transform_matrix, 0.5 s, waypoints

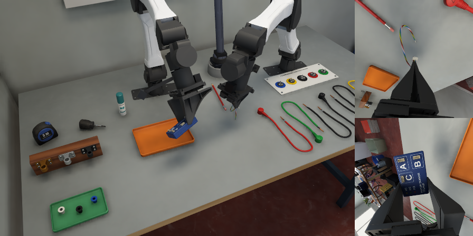R 428 -282 163, 57 19 -80, -76 -26 -60, 54. L 323 -61 82, 8 -20 -98, 87 49 -3, 0. Camera 1023 -448 751, -71 17 -68, 26 97 -2
right matrix: 0.317 -0.757 0.571 0.428 -0.949 -0.257 0.185 -0.282 0.007 -0.601 -0.800 0.163; gripper: 0.054
left matrix: -0.490 0.868 0.076 0.323 0.846 0.495 -0.200 -0.061 -0.211 -0.034 -0.977 0.082; gripper: 0.000

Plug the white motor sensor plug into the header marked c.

right matrix: 0.232 -0.779 0.583 0.432 -0.973 -0.187 0.138 -0.318 0.002 -0.599 -0.801 0.166; gripper: 0.045
left matrix: -0.562 0.826 0.042 0.323 0.826 0.563 -0.038 -0.022 -0.055 0.014 -0.998 0.030
